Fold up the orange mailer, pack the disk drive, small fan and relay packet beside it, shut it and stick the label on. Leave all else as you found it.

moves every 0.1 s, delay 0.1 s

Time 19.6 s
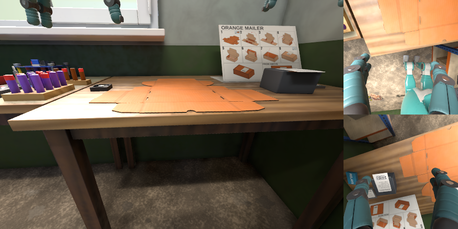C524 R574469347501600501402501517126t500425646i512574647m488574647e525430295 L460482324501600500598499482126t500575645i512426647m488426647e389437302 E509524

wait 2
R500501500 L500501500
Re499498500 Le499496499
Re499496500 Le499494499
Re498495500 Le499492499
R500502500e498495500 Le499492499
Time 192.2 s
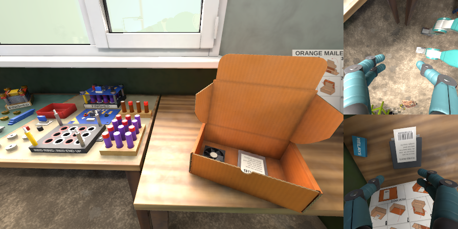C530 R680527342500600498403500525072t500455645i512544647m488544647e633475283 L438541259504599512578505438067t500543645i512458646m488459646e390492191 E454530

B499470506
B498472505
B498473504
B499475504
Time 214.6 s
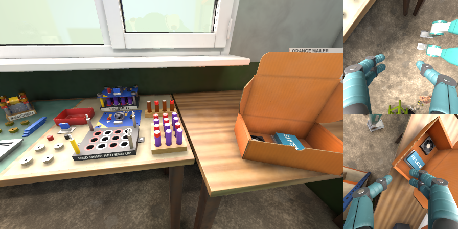C530 R611536310475595517448472581036t500473645i512526647m488526647e625501228 L438541259504599512578504438067t500543645i512458646m488459646e392492191 E454530

R487500510500496500500 B502499481
R486500511500496500500 B501499480
R486500511500496500500 B501499480
R486500510500496500500 B501499480
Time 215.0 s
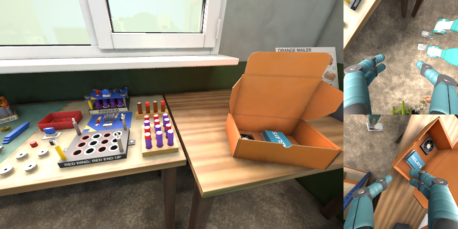C530 R605536315474595516443472577036t500473645i512526647m488526647e627501234 L438541259504599512578504438067t500543645i512458646m488459646e392492191 E454530

R485500510500496500500 B501499479
R484500511500496500500e502505517 B501499479
R484500510500496500500e501507516 B501499478
R484500510500496500500 B501499478
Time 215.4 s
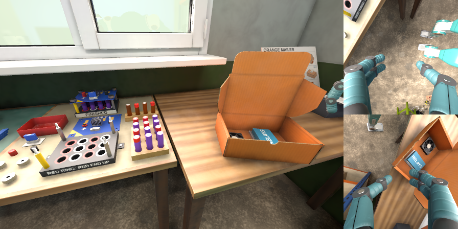C530 R598536319473595514438472574036t500473645i512526647m488526647e629502242 L438541259504599512578504438067t500543645i512458646m488459646e392492192 E454530

R483500510500495501500 B501499478
R483501510500495500500 B501499477
R483500510500496500500 B502499477
R482500510500496500500 B502499477
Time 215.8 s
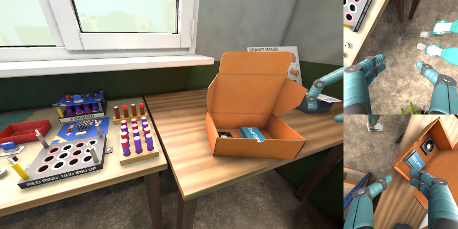C530 R591536324472595512433472569036t500473645i512526647m488526647e629504250 L438541259504599512578504438067t500543645i512458646m488459646e392492192 E454530

R481500510500495500500 B501498476
R482500509500495500500 B501498476
R482500508500495501500 B501499476
R481500509500495501500 B501499476
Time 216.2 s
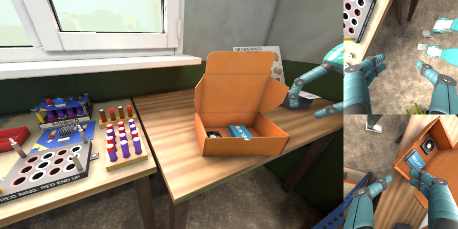C530 R583536328472595510429472564036t500473645i512526647m488526647e630505258 L438541259504599512578504438067t500543645i512458646m488459646e392492192 E454530

R480500508500495500500 B501499475
R480500508500495500500 B502499475
R480500508500495500500 B502499475
R479500508500495500500e494505522 B501499475
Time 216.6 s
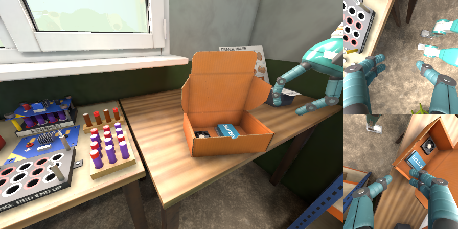C530 R575536332470595508424472559036t500473645i512526647m488526647e629505267 L438541259504599512578505438067t500543645i512458646m488459646e392492192 E454530

R479500507500495500500e494505521 B501499475
R480500506500495500500 B501498475
R479500506500495500500 B501498475
R479500507500495500500 B502499475
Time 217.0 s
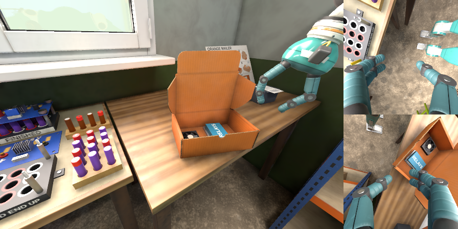C530 R566536335470595505420472553036t500473645i512526647m488526647e627506277 L438541259504599512578504438067t500543645i512458646m488459646e392492192 E454530

R479500506500495500500 B502499474
R478500505500495500500 B501499474
R478501504500495501500 B501499475
R479500504500495501500 B501499475
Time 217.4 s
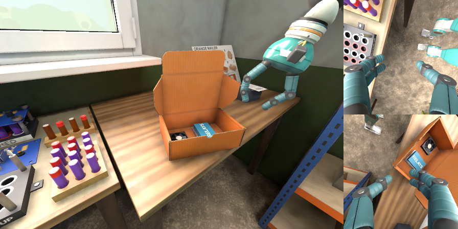C530 R556536337470595503416472546036t500473645i512526647m488526647e624506287 L438541259504599512578504438067t500543645i512458646m488459646e392492192 E454530

R478500504500495500500 B501498474
R478500504500495500500 B502498474
R479500503500495500500 B502499475
R478500502500495500500 B501499475
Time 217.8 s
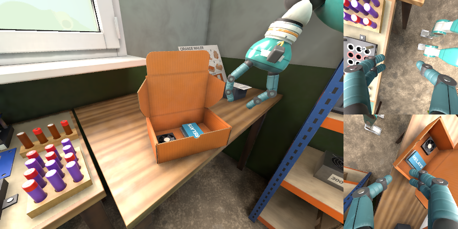C530 R547536339470595501413472540036t500473645i512526647m488526647e620505296 L438541259504599512578505438067t500543645i512458646m488459646e392492192 E454530

R478500502500496500500 B501499475
R479500502500496500500 B501499475
R479500502500495500500 B501499475
R479500501500495501500 B501498475
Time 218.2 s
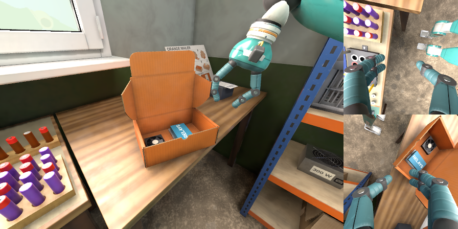C530 R537536340470595499410472534036t500473645i512526647m488526647e615504304 L438541259504599512578505438067t500543645i512458646m488459646e392492192 E454530

R479500500500495501500 B502498476
R479500500500495500500 B502499476
R479500500500495500500 B501499476
R479500499500495500500 B501499476
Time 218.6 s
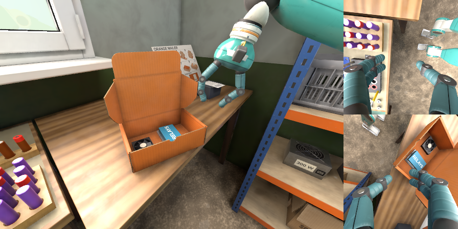C530 R528536340470595496408472526036t500473645i512526647m488526647e609504311 L438541259504599512578505438067t500543645i512458646m488459646e392492192 E454530

R481500499500496500500 B501499476
R481500499500496500500 B501499477
R480501499500495500500 B501499477
R480500498500495500500 B501499478
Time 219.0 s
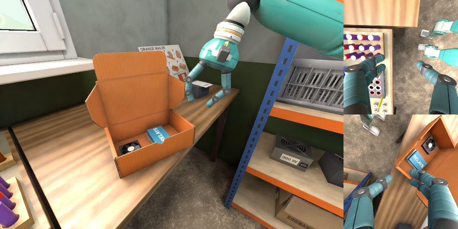C530 R519536340470595494406472520036t500473645i512526647m488526647e603504318 L438541259504599512578505438067t500543645i512458646m488459646e392492192 E454530

R481500498500496501500 B502499478
R482500498500496501500 B502499478
R482500498500496500500 B501499478
R482500497500496500500 B501499479
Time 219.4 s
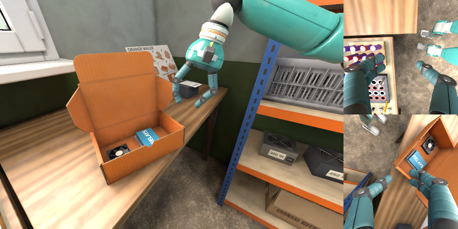C530 R510536339470595492405471513036t500473645i512526647m488526647e596504323 L438541259504599512578505438067t500543645i512458646m488459646e392492192 E454530

R483500496500496500500 B501499479
R483500496500496500500 B501499479
R483500497500496500500 B501499480
R483500497500496500500 B501499481
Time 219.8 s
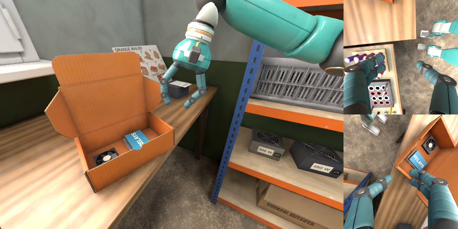C530 R503536337471595491404472507036t500473645i512526647m488526647e589505327 L438541259504599512578504438067t500543645i512458646m488459646e392492192 E454530

R484500496500497501500 B501499481
R485500496500497501500 B501499481
R485500496500496500500 B501499482
R485500496500496500500 B501499483
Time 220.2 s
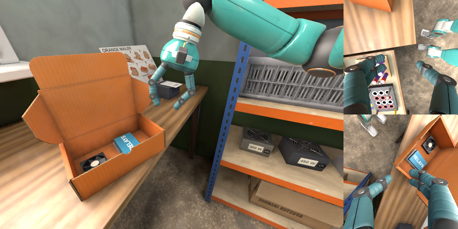C530 R496536336471595489404471502036t500473645i512526647m488526647e582506329 L438541259504599512578505438067t500543645i512458646m488459646e392492192 E454530

R486500496500497500500 B501499483
R487500495500497500500 B501499483
R487500495500497500500 B501499484
R487501496500497500500 B501499485
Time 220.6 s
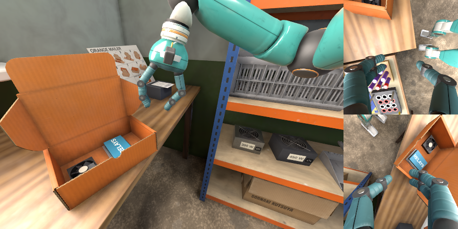C530 R490536334472595488404472497036t500473645i512526647m488526647e576507331 L438541259504599512578504438067t500543645i512458646m488459646e392492192 E454530

R488500496500497500500 B501499485
R489500496500497500500 B500499486
R489500496500497500500 B500500487
R490500496 B501500487
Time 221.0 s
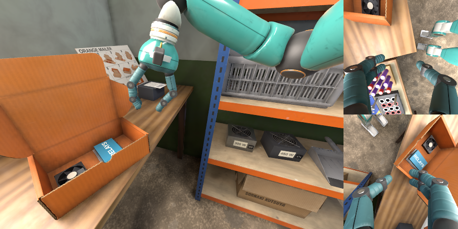C530 R484536332473595487404472493036t500473645i512526647m488526647e570508332 L438541259504599512578504438067t500543645i512458646m488459646e392492192 E454530

R490500496500498500500 B501499487
R490500496499497500500 B501499488
R491500496 B500499489
R492500496500498500500 B500500490
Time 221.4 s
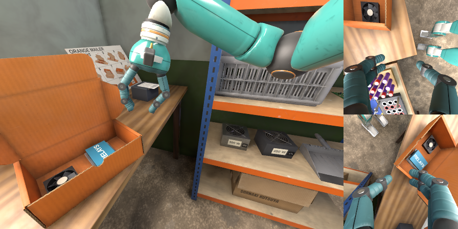C530 R480536330474595485405472489036t500473645i512526647m488526647e565508333 L438541259504599512578504438067t500543645i512458646m488459646e392492192 E454530

R492500497 B501500490
R492500497500498500500 B501500491
R493500497500498500500 B500499491
R494500497500498501500 B500499492
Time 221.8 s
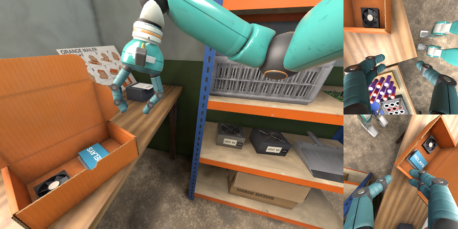C530 R476536329474595484405472487036t500473645i512526647m488526647e561508334 L438541259504599512578505438067t500543645i512458646m488459646e392492192 E454530

R496500497 B500500493
R495500498500499500500 B501500494
R494500498 B501500494
R496500499500499500500 B500500495
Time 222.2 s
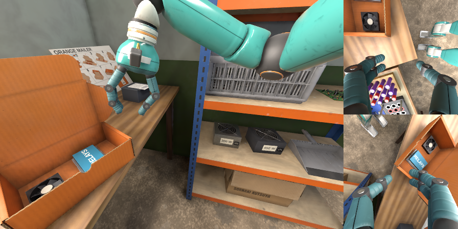C530 R474536328474595484405471484036t500473645i512526647m488526647e559509334 L438541259504599512578505438067t500543645i512458646m488459646e392492192 E454530

R497500499500499500500 B500500496
R498500498500499500500 B500499496
R498500498 B500499497
R498500499 B500500498
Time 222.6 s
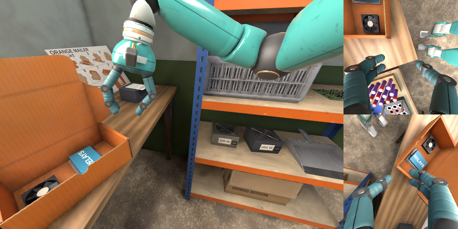C530 R472536327474595483406472483036t500473645i512526647m488526647e557509334 L438541259504599512578505438067t500543645i512458646m488459646e392492192 E454530

B500500499
R499500499
hold
hold
